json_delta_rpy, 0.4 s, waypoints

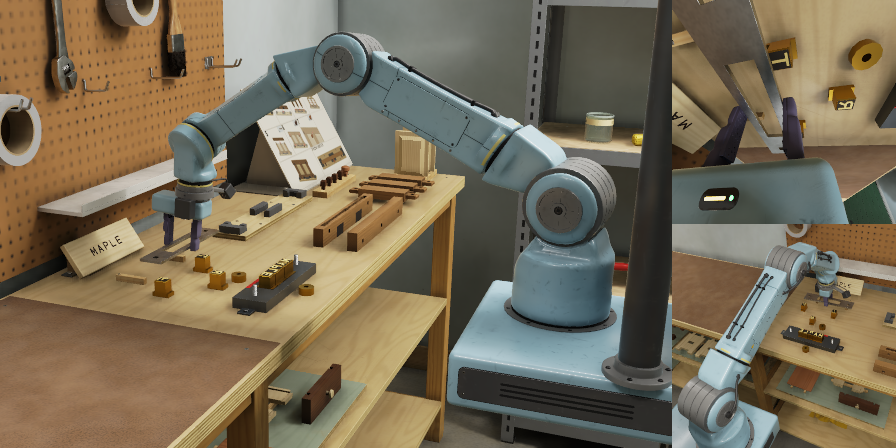R 730 -56 66, 9 1 -100, -100 0 -9, 44. Base. Camera -49 1279 551, 33 -90 -28, -94 -35 1

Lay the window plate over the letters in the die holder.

{"arm": {"position": {"x": -148.4, "y": -0.7, "z": 2.5}, "rotation": {"roll": 0.0, "pitch": 0.1, "yaw": 0.0}, "grip": 0.44}, "base": {"forward": 0.0, "left": -0.1, "turn_left": 0.0}}
